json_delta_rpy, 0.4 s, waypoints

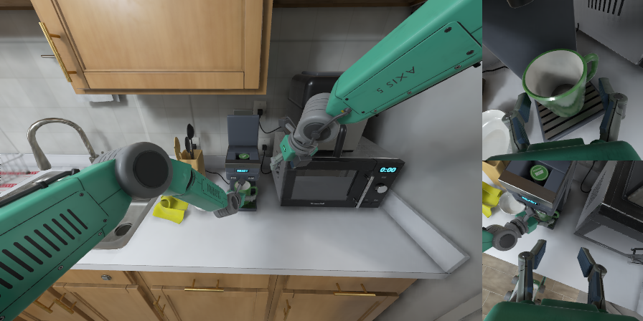R 569 -136 334, 54 10 -83, 18 -98 0, 56. L 727 -6 73, 83 -28 -48, -33 -94 -2, 104. Base. Head 0 30. Camera 136 -1 604, 86 0 -51, 0 -100 0

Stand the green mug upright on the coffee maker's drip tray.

{"right": {"position": {"x": -0.4, "y": 0.4, "z": 0.3}, "rotation": {"roll": -0.1, "pitch": -0.1, "yaw": 0.0}}, "left": {"position": {"x": -113.9, "y": 60.0, "z": 39.0}, "rotation": {"roll": -0.1, "pitch": -0.1, "yaw": 0.0}}, "base": {"forward": 0.1, "left": 0.0, "turn_left": 0.0}, "head": {"pan": 0.1, "tilt": -0.1}}
